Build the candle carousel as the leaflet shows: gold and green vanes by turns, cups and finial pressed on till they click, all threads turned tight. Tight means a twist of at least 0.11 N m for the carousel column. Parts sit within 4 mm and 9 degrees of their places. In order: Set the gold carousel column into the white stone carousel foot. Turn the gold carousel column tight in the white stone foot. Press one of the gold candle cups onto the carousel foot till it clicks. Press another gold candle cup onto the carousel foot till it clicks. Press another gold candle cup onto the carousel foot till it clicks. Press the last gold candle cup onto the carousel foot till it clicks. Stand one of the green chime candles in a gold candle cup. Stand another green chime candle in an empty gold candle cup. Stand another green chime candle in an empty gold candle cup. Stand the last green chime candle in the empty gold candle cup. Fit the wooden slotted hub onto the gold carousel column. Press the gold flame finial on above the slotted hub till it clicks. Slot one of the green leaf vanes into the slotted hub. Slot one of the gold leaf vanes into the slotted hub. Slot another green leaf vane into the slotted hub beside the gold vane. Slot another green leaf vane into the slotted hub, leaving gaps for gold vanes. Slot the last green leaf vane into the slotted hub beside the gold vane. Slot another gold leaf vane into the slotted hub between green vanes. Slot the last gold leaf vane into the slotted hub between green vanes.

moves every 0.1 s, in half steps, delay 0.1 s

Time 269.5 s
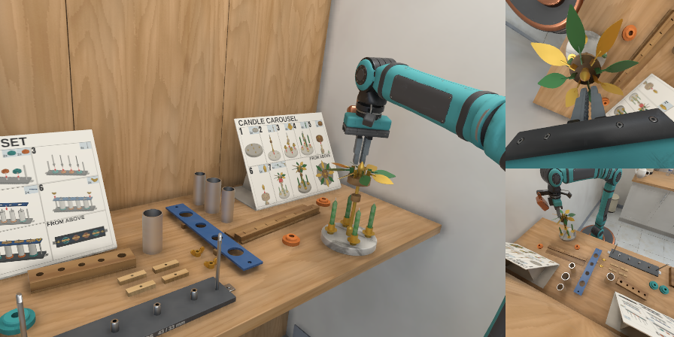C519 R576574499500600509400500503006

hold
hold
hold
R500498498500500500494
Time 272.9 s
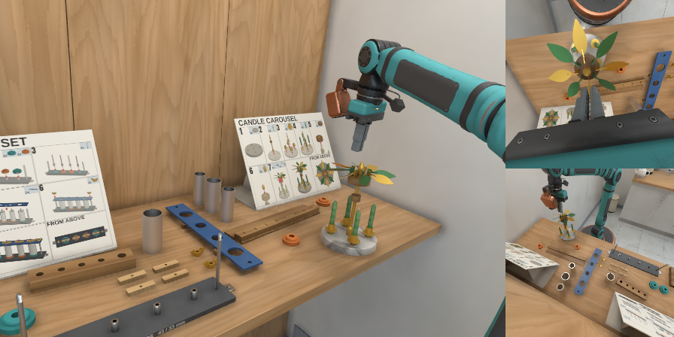C519 R572564495493600506436500424004

R488514484500412500500
R488524483500418500500
R492536488500442500500
R495542493500470500500
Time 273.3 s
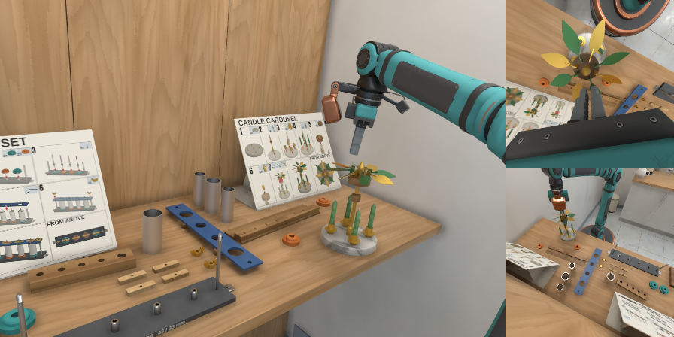C519 R570566492491600502484500401007

R500532496
hold
hold
hold
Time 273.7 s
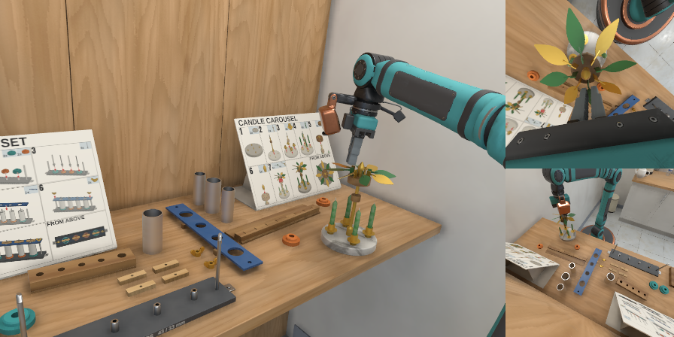C519 R569572491491600501497500400007

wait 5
R500506498
R500512498
R500518498
R500516498
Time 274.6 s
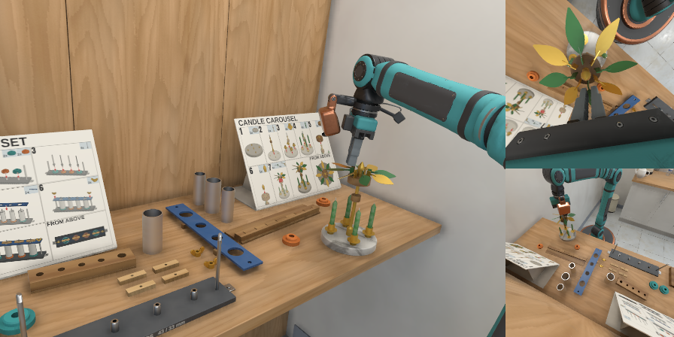C519 R569573491491600500497500400007

hold
R500504498
hold
R502498498500500500493
